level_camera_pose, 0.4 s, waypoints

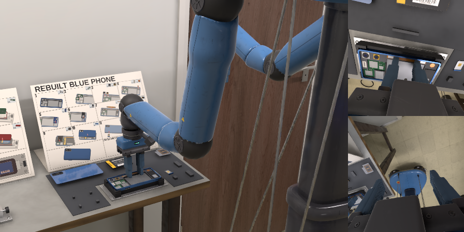R 159 508 1628, 0 100 0, 93 0 36, 94. L -106 725 1306, 4 100 -6, 85 0 52, 30. Base. Camera 764, 1 37 93, 100 -3 0
R540627657500600500593500536094 L473681576504600494585500552030 B500500500

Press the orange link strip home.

R539627657500600500593500536094 L473679577505600492585500552070
